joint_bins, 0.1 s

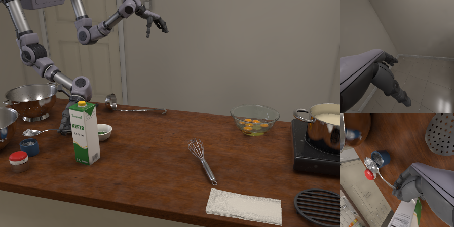R joints 15 5 53 -51 -68 -102, 479 -501 94, 38 -92 -6, -31 -6 -95, 0, tips 15 42 123, 21 54 125, 5 51 123, -12 43 55, -28 40 50. L joints 16 -10 112 -39 -90 46, 515 310 315, 22 0 -98, -54 -83 -12, 96, tips 15 12 123, 26 -105 124, 5 -106 125, -16 -106 122, -40 -102 103. Torso joints 705. Base. Camera 1361 -1482 715, -36 84 -41, 92 39 -1

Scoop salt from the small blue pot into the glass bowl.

132 127 120 123 124 127 0 128 128 128 128 128 128 128 128 128 128 128 128 128 128 128 128 128 128 128 128 128 255 128 128 128 128 128 128 128 128 128 128 128 128 128 128 128 128 128 128 128
